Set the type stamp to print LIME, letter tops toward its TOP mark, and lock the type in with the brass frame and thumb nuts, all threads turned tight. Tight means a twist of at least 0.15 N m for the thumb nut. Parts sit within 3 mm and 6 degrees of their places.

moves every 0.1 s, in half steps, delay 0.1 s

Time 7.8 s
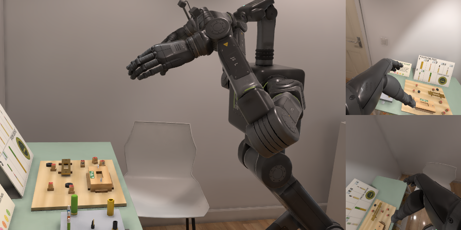C511 R480515659438566457462522590096t515488623i521606624m504606625r487607622l472604602e564483722 L482523526444568548571510569096t515512623i521394624m504394625r487393622l472396602e558549477

B502500578
B502500581
B502500585
B502500585
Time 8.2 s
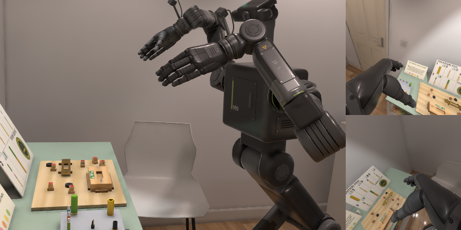C511 R471515635449566445443522579096t515488623i521606624m504606625r487607622l472604602e539483716 L502523506435568534554510583096t515512623i521394624m504394625r487393622l472396602e587549475

B502499585
B502499583
B503499577
B503500572
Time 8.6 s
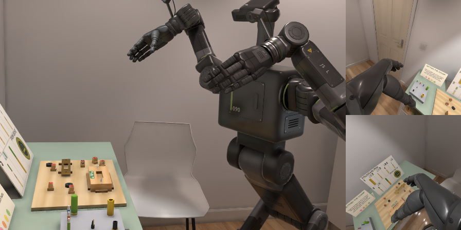C511 R467515608464566434426522563096t515488623i521606624m504606625r487607622l472604602e514483703 L528523490429568518533510594096t515512623i521394624m504394625r487393622l472396602e617549480

B502500564
B501500557
B501500547
B501500538
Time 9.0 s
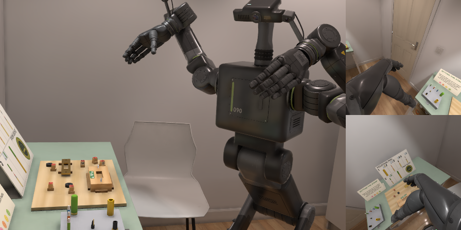C511 R468515588476566429416522549096t515488623i521606624m504606625r487607622l472604602e497483688 L549523482427568505516510598096t515512623i521394624m504394625r487393622l472396602e640549489

B501500527
B500500516
hold
hold
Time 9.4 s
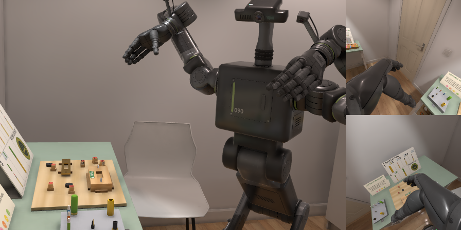C511 R470515580481566427413522543096t515488623i521606624m504606625r487607622l472604602e491483681 L557523480427568500509510599096t515512623i521394624m504394625r487393622l472396602e650549495

hold
hold
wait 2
R498500499497500497500
R497504497492502494500
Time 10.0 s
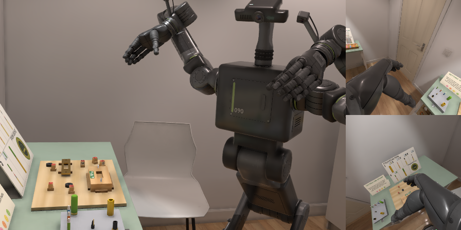C511 R470515580481566427413522543096t515488623i521606624m504606625r487607622l472604602e491483681 L557523480427568500509510599096t515512623i521394624m504394625r487393622l472396602e650549495

R493508496487506487500e499506507
R491510495483508483500e502506510
R489510494476510475500e503510513
R488514493470512470500e497518516
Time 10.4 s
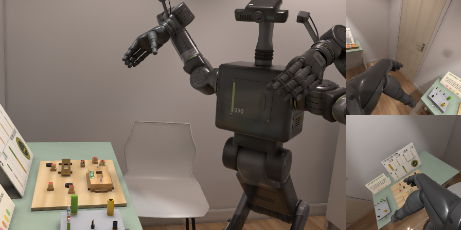C511 R469516580483562423416532544096t515488623i521606624m504606625r487607622l472604602e490484682 L557523480427568500509510599096t515512623i521394624m504394625r487393622l472396602e650549495

R485516490465516464500e495522519
R483518489459520458500e493526521
R482518488454522452500e494528523
R479518488451524446500e492532525
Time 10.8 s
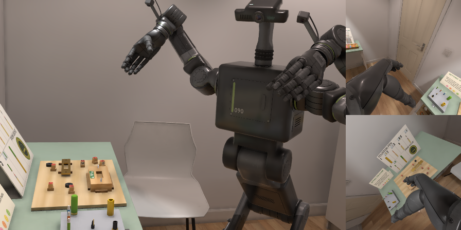C511 R467519578488547412431560541096t515488623i521606624m504606625r487607622l472604602e489488686 L557523480427568500509510599096t515512623i521394624m504394625r487393622l472396602e650549495

R477518487448528441500e491536524
R475518487444532433500e490540525
R472516487441534427500e488544524
R469514487439536421500e488546524
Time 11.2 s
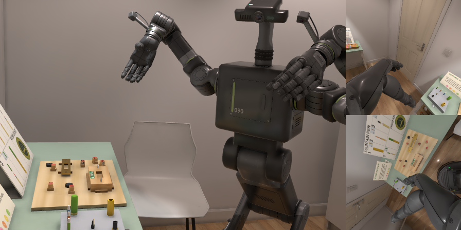C511 R463521575484520403468592524096t515488623i521606624m504606625r487607622l472604602e487495690 L557523481427568500509510599096t515512623i521394624m504394625r487393622l472396602e650549495

R465516489437538416500e485550521
R462516489438540412500
R458518491437540407500
R454522493435540402500e481554513
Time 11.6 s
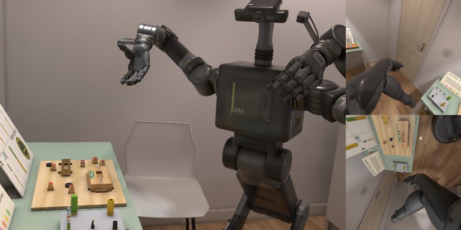C511 R455523572463494407524596485096t515488623i521606624m504606625r487607622l472604602e485504694 L557522481427568500509510599096t515512623i521394624m504394625r487393622l472396602e650549495

R450526495437540401500e479558513
R447532498436538398500e478558508
R446538502439538398500e481552505
R445546504439538398500
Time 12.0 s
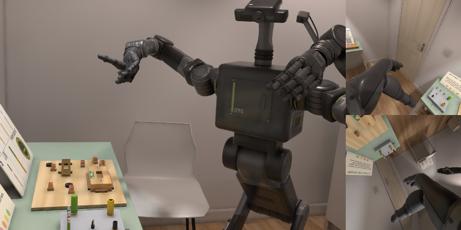C511 R445528572435494424565548441096t515488623i521606624m504606625r487607622l472604602e481514696 L557523481427568500509510599096t515512623i521394624m504394625r487393622l472396602e650549495

R448552504441536402500
R449560505443536403500e477546494
R452566507446534409500e479538493
R457572511449534411500e480534489
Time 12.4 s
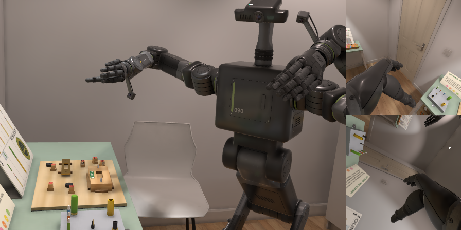C511 R434539573422517440555476420096t515488623i521606624m504606625r487607622l472604602e476525696 L557523481427568500509510599096t515512623i521394624m504394625r487393622l472396602e650549495

R461576512450534417500e479536485
R466574513454534423500e480532489
R470578514456534430500e479530485
R475574518460534436500e482530485
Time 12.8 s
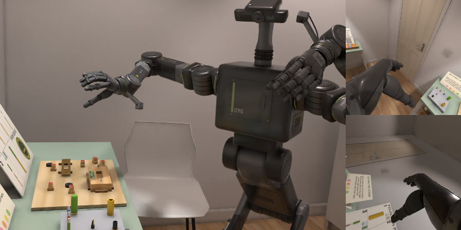C511 R426555576427543447510430429096t515488623i521606624m504606625r487607622l472604602e472532694 L557523481427568500509510599096t515512623i521394624m504394625r487393622l472396602e650549495

R482574519463532444500e481524482
R483566520468530450500e484522484
R489564520473528457500
R492556519475526464500
